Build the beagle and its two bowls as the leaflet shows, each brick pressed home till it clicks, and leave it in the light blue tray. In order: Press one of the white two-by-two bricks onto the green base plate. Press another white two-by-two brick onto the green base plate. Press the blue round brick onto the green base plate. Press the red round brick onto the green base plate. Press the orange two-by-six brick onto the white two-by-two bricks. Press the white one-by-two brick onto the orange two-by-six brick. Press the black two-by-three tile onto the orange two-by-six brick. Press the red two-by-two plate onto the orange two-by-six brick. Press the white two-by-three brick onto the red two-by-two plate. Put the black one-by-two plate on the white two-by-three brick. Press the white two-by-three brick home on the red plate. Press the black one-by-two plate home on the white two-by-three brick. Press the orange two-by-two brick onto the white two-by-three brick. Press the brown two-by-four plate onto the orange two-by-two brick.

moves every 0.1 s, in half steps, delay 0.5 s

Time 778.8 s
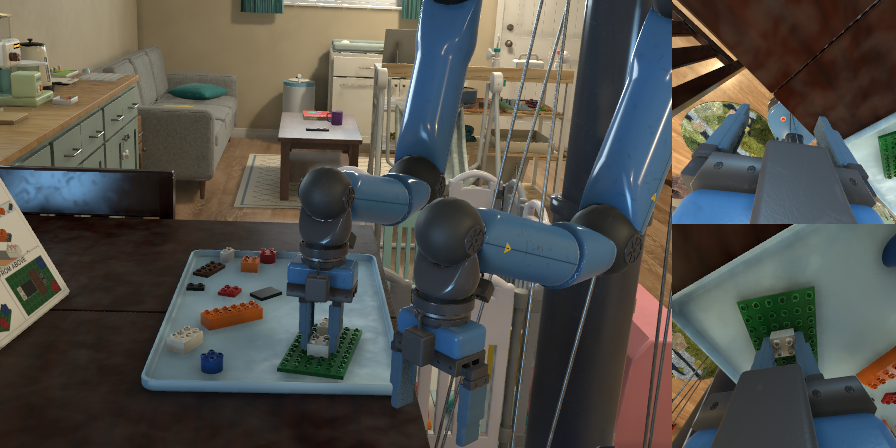C517 R500630525500600500402500520042e538583594 L534623462500600500436500577094e594581512

R498480499
R490462497500502500500
R461458487500512500500
R429466476501524498500
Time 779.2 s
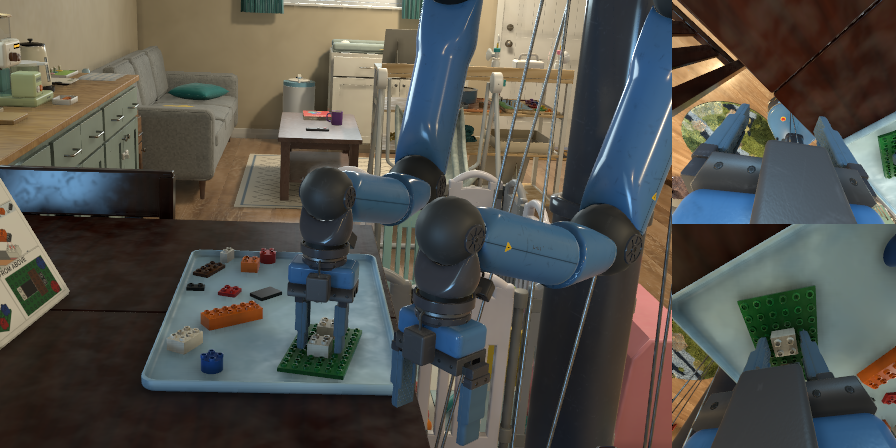C517 R500630525500600500402500520045e539583594 L534622462500600500436500577094e594580512

R409480467500530500500
R399494463500532500500
R400502466500532500500
R408504468499532502500
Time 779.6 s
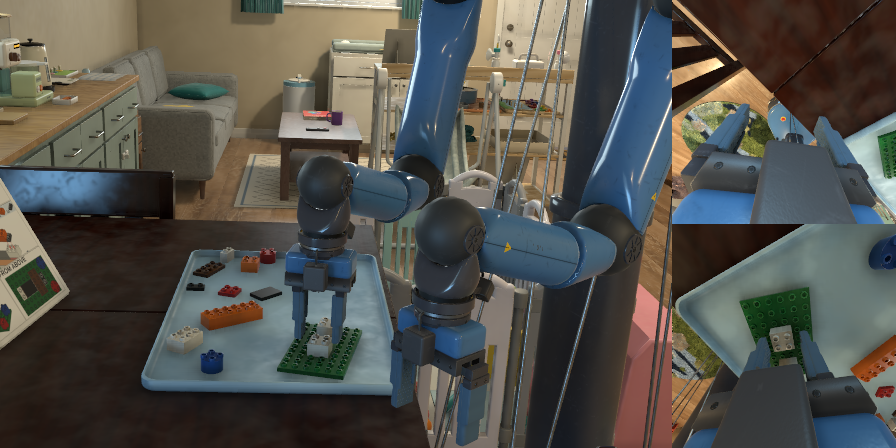C517 R494623523500600500403500526045e536582591 L534622462500600500436500577094e594580512

R425510474499526502500
R445514480499520502500
R467516488
R489516496499504502500
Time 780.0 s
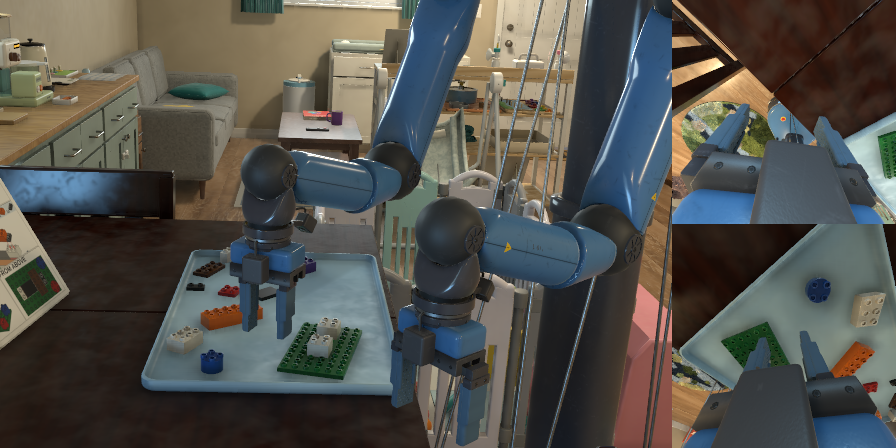C517 R472622515501600501412500548045e522573579 L534623462500600500436500577094e594580512

R498510499
R500504500
hold
hold
